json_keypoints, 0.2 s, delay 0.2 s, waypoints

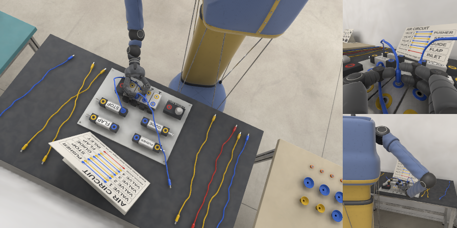R 390 -475 79, 98 17 -9, 17 -98 0, 10, tips 0 -21 159, 15 8 161, -15 15 160. Base. Camera 882 -366 1251, -33 7 -94, -8 99 10
{"arm": {"points": [271.8, -495.4, 89.8, 386.9, -459.8, 79.2, 392.1, -489.7, 79.2], "thumb": [0.0, -21.5, 158.9], "index": [15.2, 7.8, 161.0], "middle": [-15.2, 14.9, 159.6]}, "base": [0.0, 0.0, 0.000]}

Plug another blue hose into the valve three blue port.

{"arm": {"points": [271.7, -494.8, 88.5, 387.7, -464.1, 77.3, 391.2, -484.5, 77.3], "thumb": [0.0, -13.0, 155.5], "index": [15.2, 2.2, 157.6], "middle": [-15.2, 10.4, 157.6]}, "base": [0.0, 0.0, 0.001]}
